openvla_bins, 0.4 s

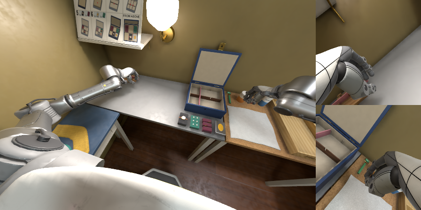R 517 -13 599, 0 62 78, 20 -77 61, 0, tips 21 63 125, 25 79 135, 7 62 135, -12 52 128. L -174 -185 796, 17 37 92, -47 85 -25, 17, tips 16 -34 134, 26 -67 135, 7 -67 135, -11 -44 71. Base. Camera 604, 0 -63 -78

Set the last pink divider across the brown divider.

128 128 128 128 128 128 0 128 128 128 128 128 128 128 128 128 128 128 128 104 101 162 129 124 121 42 128 128 128 128 128 128 128 128 128 128 128 128 128 128 128
